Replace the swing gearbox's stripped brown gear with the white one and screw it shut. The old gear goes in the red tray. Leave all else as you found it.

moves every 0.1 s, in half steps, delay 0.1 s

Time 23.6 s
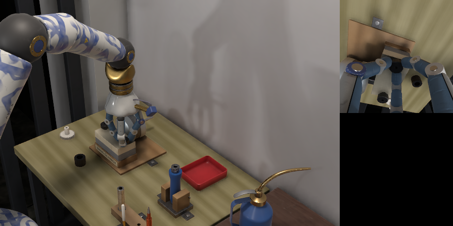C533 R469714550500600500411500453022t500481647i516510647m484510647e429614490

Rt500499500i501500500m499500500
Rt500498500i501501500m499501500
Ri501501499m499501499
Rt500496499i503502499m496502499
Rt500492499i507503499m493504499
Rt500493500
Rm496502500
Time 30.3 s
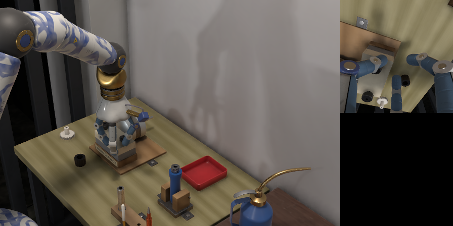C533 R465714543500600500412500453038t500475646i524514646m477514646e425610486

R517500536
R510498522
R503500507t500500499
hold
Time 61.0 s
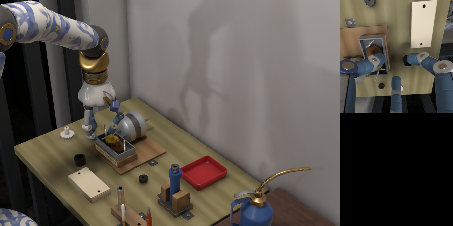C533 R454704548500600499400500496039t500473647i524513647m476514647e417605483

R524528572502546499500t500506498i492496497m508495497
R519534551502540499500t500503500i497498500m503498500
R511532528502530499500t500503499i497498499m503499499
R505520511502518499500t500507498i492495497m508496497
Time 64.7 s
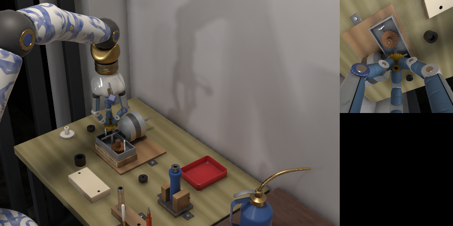C533 R458705562500600500405500531009t500488646i510506647m489506647e421614495

R429498499t500507497e461482491
R416534499
R413560498m510494495
R420570497i491496495m510494494
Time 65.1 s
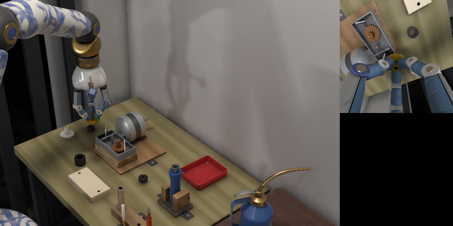C533 R442705562500600500405500531009t500488646i510505646m489506647e412610493

R427572498t500509496i490495495m511493494
R433570498m512493493
R446556498500500500500
R462540500
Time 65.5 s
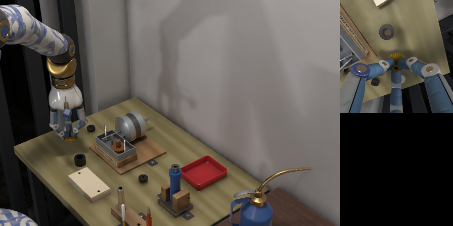C533 R429718561500600500405500531008t500488646i510506646m489506647e409611496

R480530500
R493526499
R499520498
R500514500t500507496i491495495m510494494
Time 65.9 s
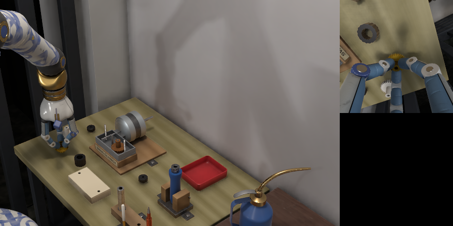C533 R424726561500600500405500531008t500488646i510506646m489506647e408613499

R500510500t500503499i496498498m504497498
Rt500499500i501500500m499500500
R502502499t500499500i501501500m499501500
Rt500498500i501501500m499501500
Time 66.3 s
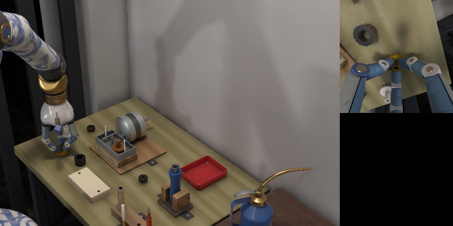C533 R424728561500600500405500531010t500487647i511506647m488507647e408614500

Rt500498500i502501500m498501500
Rt500496500i504502500m496502500
Rt500495500i505503500m495503500
R500490500m497502500
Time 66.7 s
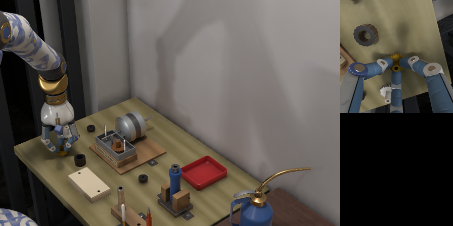C533 R424728561500600500405500531017t500484647i514508647m485509647e409614500

R500476500
R502458499
R506444499
R523436496
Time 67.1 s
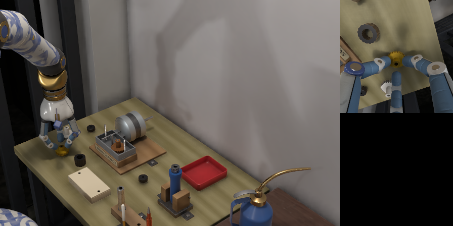C533 R424724561500600500405500531023t500481647i517510647m483510647e408612498

R548434494
R571444492
R585462490
R594480488
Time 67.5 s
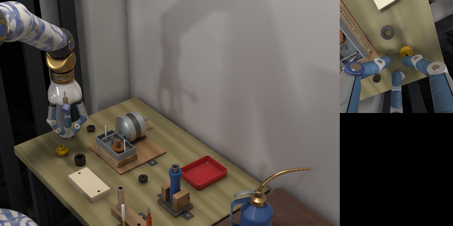C533 R433711560500600500405500531023t500481647i517510647m483510647e410609492

R597492486e532512507
R594502488
R587510489
R570514490
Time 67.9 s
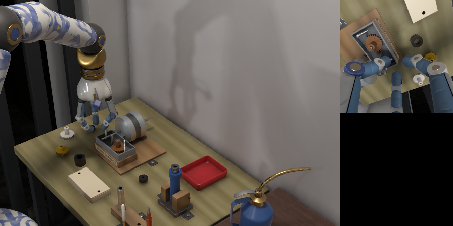C533 R452708558500600500405500531024t500481647i517510647m483510647e417611493

R548514494
R525510497
hold
R502500499
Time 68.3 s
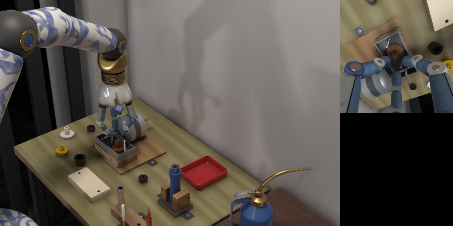C533 R464711556500600500405500531024t500481647i517510647m483510647e423614495

hold
R500500500
R500504500
R498512501
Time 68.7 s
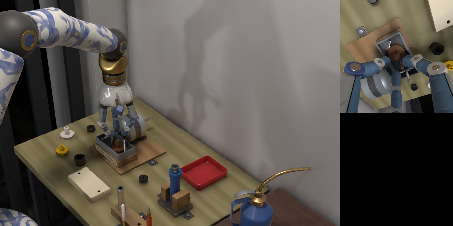C533 R464711556500600500405500531024t500481647i517510647m483510647e423614495

R499522503
R501532502
R500532500
R499526498
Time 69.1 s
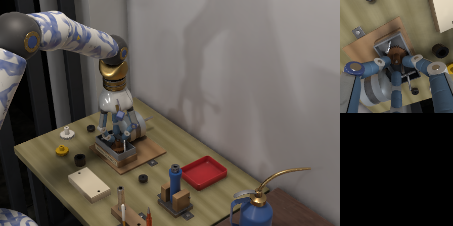C533 R464716557500600500405500531024t500481647i517510647m483510647e424616496

R499518498
R500512500t500501500i499500500m501499500
R500508500t500506500i495497500m505497500
R500504500
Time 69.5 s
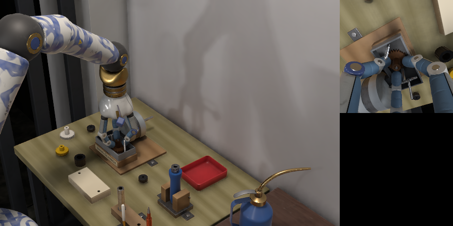C533 R464720556500600500405500531020t500483647i516509647m484509647e425617498

R500502500t500506500i495497500m505497500
Rt500506500i495497500m505497500
Rt500501500i495497500m505497500
Rt500502498i497498498m503498498
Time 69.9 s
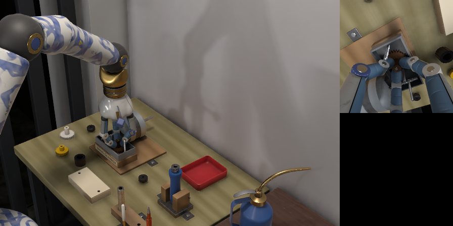C533 R464721556500600500405500531011t500488648i512507648m489507648e425617498

Rt500506496i493496495m507496495
Rt500510495i490494493m510494493
Rt500510495i488494493m512493493
Ri489494494
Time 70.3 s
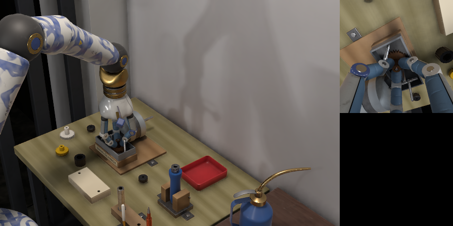C533 R464721556500600500405500531008t500488646i511506646m490506647e425617498

hold
R500492500t500509496m511493494
R500478500
R500468500
R500462500
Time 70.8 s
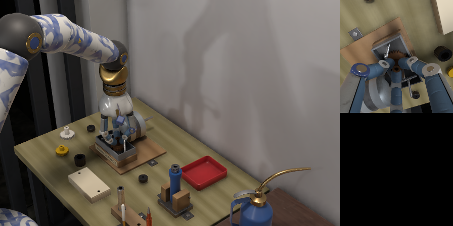C533 R464718556500600500405500531008t500488646i511506646m490506647e425617497

R500460500
R500460500
R505446498
R514426496t500508496i491495495m510494494
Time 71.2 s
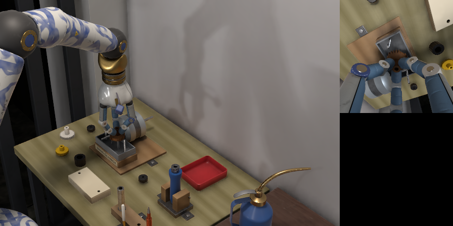C533 R464710556500600500405500531008t500488646i511506646m490506647e423614495

R533422490t500506497i492496496m508495495
R559430480t500507497m508494495
R582458473i491495495m510493494
R596492469t500509496i490494494m511493493
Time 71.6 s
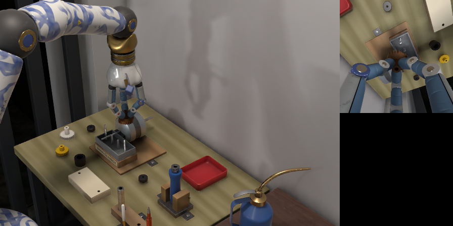C533 R473694553500600500405500531009t500488646i511506646m489506647e424612491

R598522469i489494494
R595538468t500508496i490495495m510494494e549538511
R593546468t500507497i492496496m509494495
R590552470t500508496i491495495m510493494
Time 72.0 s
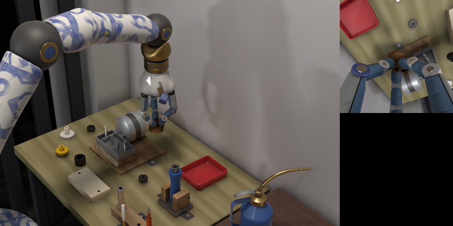C533 R493699547499600500405500531009t500488647i511506646m489506646e434618492

R590556470t500509495i489494494m511493493
R586558472
R580558472t500509496
R576558474m511493494
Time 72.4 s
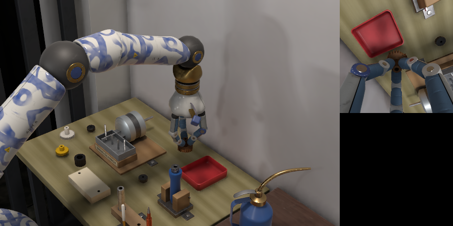C533 R511711541499600499405500531008t500489646i511506646m489506646e447629493

R563548480
R546532486
R526516490
R509506496t500507496i491495495m510494494
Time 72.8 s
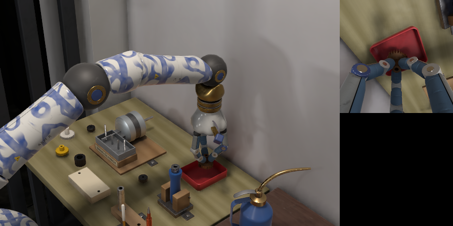C533 R523720537499600500405500531008t500489646i511506646m489506647e456642493

Rt500506497i493496496m508494495
hold
hold
R497504499
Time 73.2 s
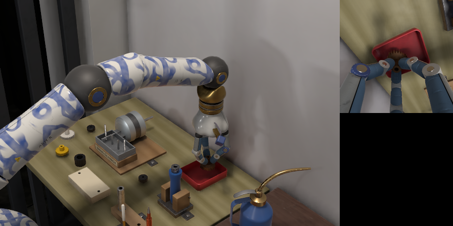C533 R524720537500600500405500531009t500488646i511506646m489506646e457643493

R495510498
R492518497
R490526498
R493526499
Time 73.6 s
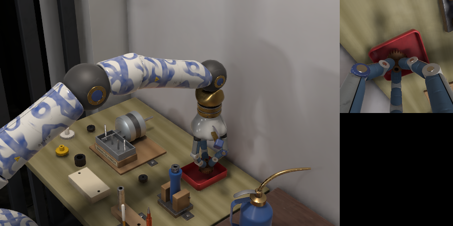C533 R522723536500600500405500531009t500488646i511506646m489506646e456642493

R497520499
R499514498
R500510500i493496497m508495496
R500506500t500503499i497498499m504498498
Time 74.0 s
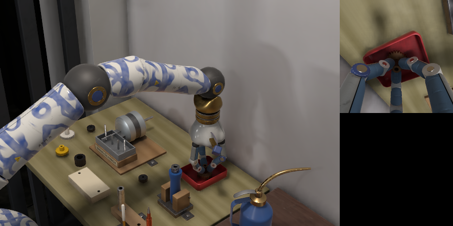C533 R522727536500600500405500531009t500488646i511506646m489506647e456642493

R500504500t500499500i500500499m499500500
Ri501500500m499500500
Rt500498500i501501500m499500500
R500500500t500498500i502501500m498501500
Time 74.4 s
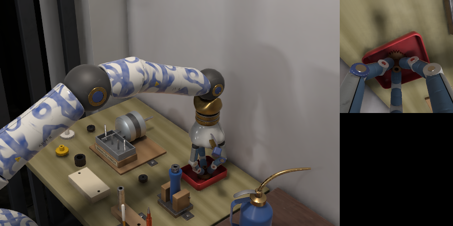C533 R522728536500600500405500531013t500486647i513507647m488507647e457643493

Rt500497500i503502500m497502500
Rt500496500i503502500m496502500
R500490500
R500474500t500498500
R498452501t500497500i503502500m497502500
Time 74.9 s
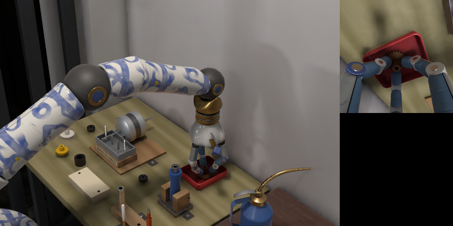C533 R522727536500600500405500531020t500482647i516509647m484509647e457642493

R495436502t500497500
R482424508i502501500
R464414518
R443418528
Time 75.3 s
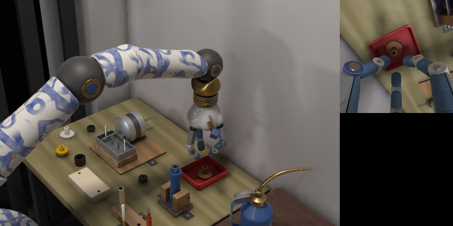C533 R519713537500600500405500531026t500479647i518511647m481510647e454637492

R423434538
R413454542e440448512
R406470545
R403482548
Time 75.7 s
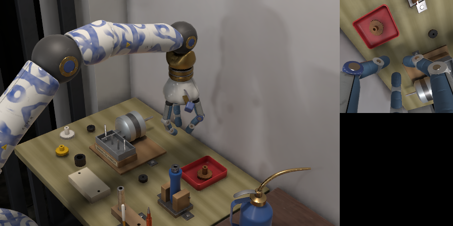C533 R503701545501600500405501531027t500479647i518511647m481511647e443626493

R403492547
R401498547
R401504547
R402510549
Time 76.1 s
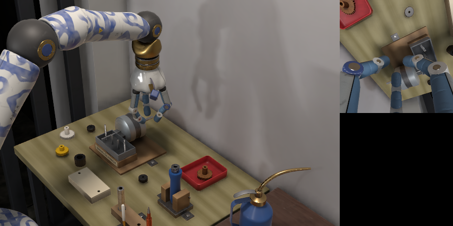C533 R483699555501600500405501531027t500479647i518511647m481511647e432619495

R402514549
R402520549
R403522547
R406524545
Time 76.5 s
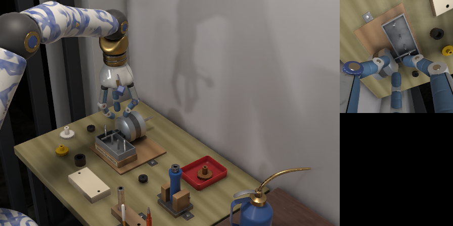C533 R462703566500600500405500531027t500479647i518511647m481511647e423616498

R404528546
R407534547
R408538544e462518533
R412542543e460520533
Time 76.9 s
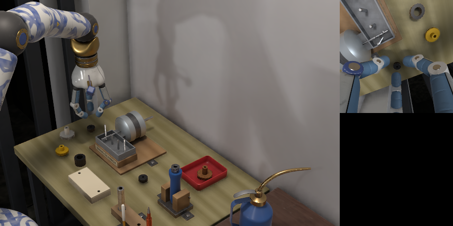C533 R440710576500600500405500531027t500479647i518511647m481511647e414619505

R417544540
R432542533
R454534523
R473522512
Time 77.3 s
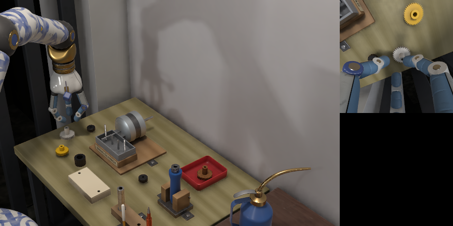C533 R426718583500600500405500531027t500479647i518511647m481511647e409622510

R491510504
hold
hold
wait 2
R500506500
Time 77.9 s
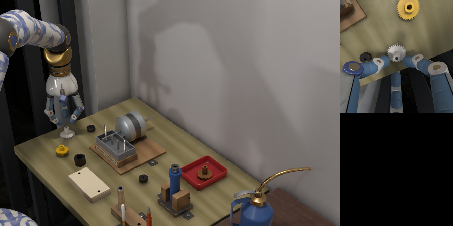C533 R424720584500600500405500531027t500479647i518511647m481511647e408624511

R498516501
R498526501
R500530500
R500528500
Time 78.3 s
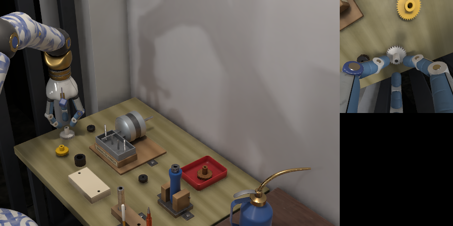C533 R424724584500600500405500531027t500479647i518511647m481511647e408625512

R500520500
R500514500
R500510500t500503500i498498500m503498500
R500506500t500506500i496497500m505497500
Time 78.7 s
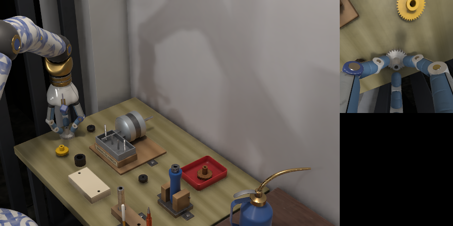C533 R424728584500600500405500531026t500479647i518511647m481511647e408627514

R500504500i496497500m505497500
Rt500506500i495498500m505497500
Rt500506500i495498500m505497500
Rt500506500i495498500m505497500
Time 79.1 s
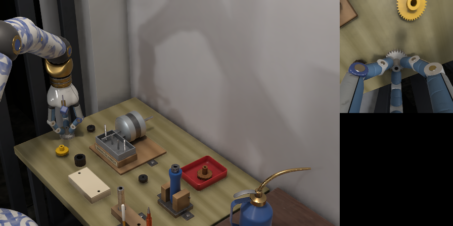C533 R424729584500600500405500531013t500486647i513508647m487507647e408628514

Rt500501500i499499500m506497500
Rt500503498i495497497m505497497
Rt500507496i491494494m509495494
Rm508496494
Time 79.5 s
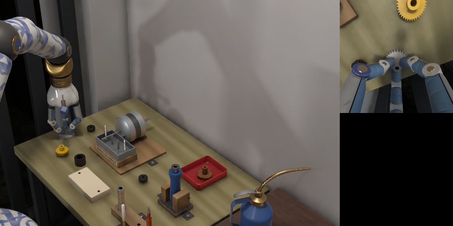C533 R424729584500600500405500531009t500488647i512507647m490506648e408628514

hold
R502496499i491496496m507496496
R504482498
R508462494
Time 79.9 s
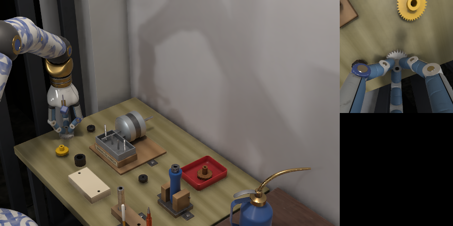C533 R424729584500600500405500531009t500489647i512507647m490506646e408627514

R527442481
R547428468
R562428457i491494495
R570430451i490494495m508496496
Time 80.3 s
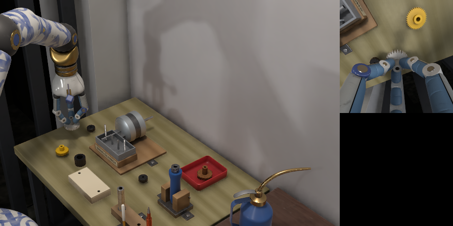C533 R431716579500600501405500531009t500489647i512507647m490506646e410622509

R575440448t500508496i489494494m509495495
R580448444t500509495i488493493m510495494
R583460442
R584474439
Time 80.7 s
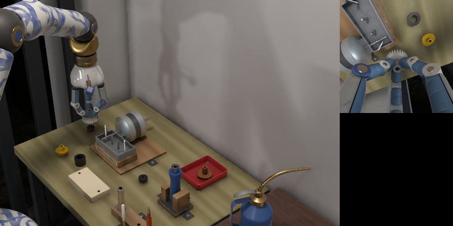C533 R447704568500600501405500531008t500489646i512507647m490506646e415614499

R578506445t500508496e522496481
R567532454
R542544472
R521538484
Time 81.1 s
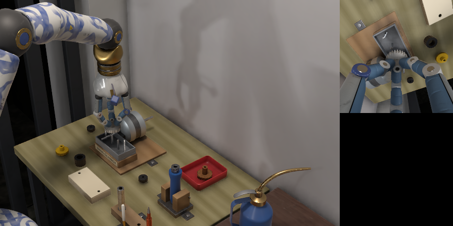C533 R462707558500600500405500531008t500489646i512507647m490506646e421613494

R506522493
hold
R500500500
hold
R500500500
R502504499
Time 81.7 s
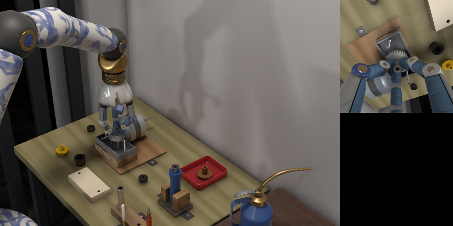C533 R464711556500600500405500531008t500489646i512507647m490506646e423614495

R503508501
R503512501
R500514500
R500512500
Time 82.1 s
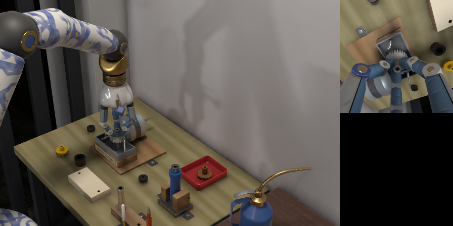C533 R464712557500600500405500531008t500489646i512507647m490506646e423615496

R500508500
R500504500
hold
hold
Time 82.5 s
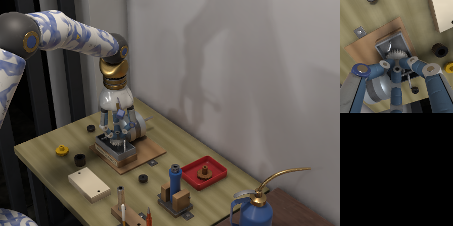C533 R464714557500600500405500531008t500489646i512507647m490506646e423615496

R500506500
R498512501
R498520501
R499522498
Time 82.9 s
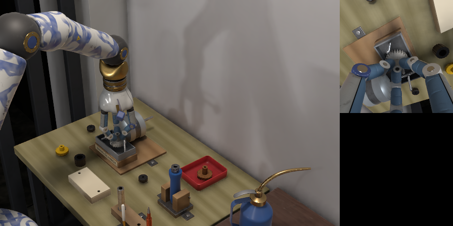C533 R464716557500600500405500531008t500489646i512507647m490506646e424616496

R500520500t501508496m510496495
R500514500
R500510500
R500508500
